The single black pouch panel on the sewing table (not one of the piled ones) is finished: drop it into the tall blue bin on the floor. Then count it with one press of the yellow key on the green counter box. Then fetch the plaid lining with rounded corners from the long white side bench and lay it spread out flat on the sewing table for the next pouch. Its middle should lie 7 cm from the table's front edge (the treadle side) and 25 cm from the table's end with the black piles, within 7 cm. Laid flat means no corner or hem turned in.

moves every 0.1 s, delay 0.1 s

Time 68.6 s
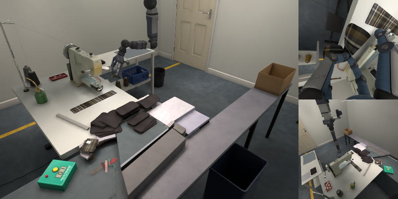C533 R428685644459588476416454471000t500493646i589500645m500506646r401500642e510640692

B539526528
B533522523
B526518519
B520513514
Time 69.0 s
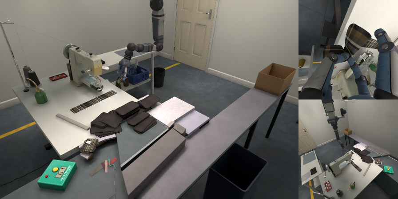C533 R442685624461588473419454465000t500493646i589500645m500506646r401500642e521640679

B513508509
B506504504
hold
hold
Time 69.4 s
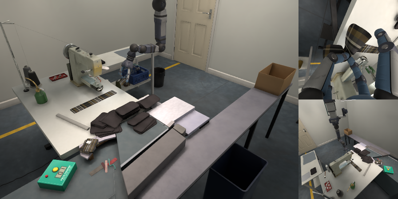C533 R446685620462588473419454463000t500493646i589500645m500506646r401500642e523640676

hold
hold
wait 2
R498506490502497498500
R497512479504494495500
